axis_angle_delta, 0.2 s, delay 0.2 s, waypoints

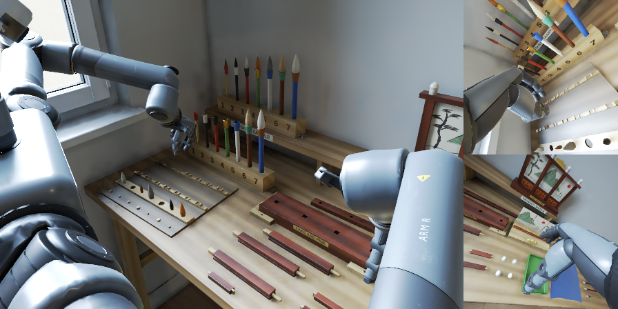R 538 -279 262, 0 0 -100, 100 0 0, 96, tips 17 -13 122, 29 106 123, 6 107 125, -18 107 121. L 456 420 170, -16 26 -95, -85 -53 0, 20, tips 17 -29 124, 25 -65 125, 6 -65 125, -13 -40 67. Base. Camera 113 -542 711, 41 77 -49, 87 -49 -5

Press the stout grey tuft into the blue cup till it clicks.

right position: 0.0 0.0 0.0; rotation: -0.21 -0.94 -0.28 0.1; thumb: 0.0 0.0 0.0
left position: -7.9 1.5 -5.8; rotation: -0.33 0.18 -0.93 1.1; gripper: 1.9; thumb: 0.0 0.0 0.0; index: 0.0 0.1 0.0; middle: 0.0 0.0 0.0; ring: 0.0 0.0 -0.2
base: 0.0 0.0 0.0
